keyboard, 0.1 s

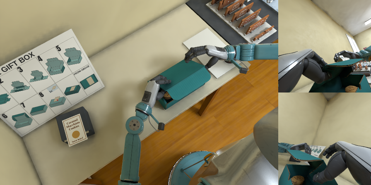R 172 773 464, -79 51 -33, -60 -74 29, 67, tips 15 3 125, 21 85 125, 4 85 125. L 63 777 393, 64 46 62, 8 76 -64, 3, tips 15 -30 125, 22 -48 125, 5 -48 125. Base. Camera 900, -6 91 41, 100 6 0

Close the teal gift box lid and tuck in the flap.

R> d2 f1 L> x3
